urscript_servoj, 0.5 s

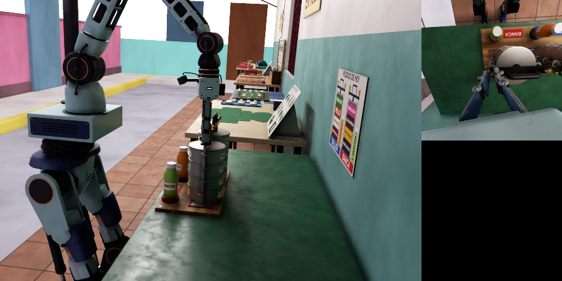R joints 1 20 -8 116 4 45 156, 448 -54 258, 0 0 -100, -22 98 1, 14. Torso joints 422. Base. Camera 607 -1243 548, -11 96 -25, 99 13 5
servoj([0.0135, 0.3480, -0.1375, 2.0224, 0.0726, 0.7797, 2.7279])
rq_move(228)
set_torso([0.422])
set_base([0.000, 0.000, 0.0000])

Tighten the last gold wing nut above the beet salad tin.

servoj([0.0616, 0.3185, -0.0804, 2.0096, 0.0382, 0.8196, 2.4350])
rq_move(210)
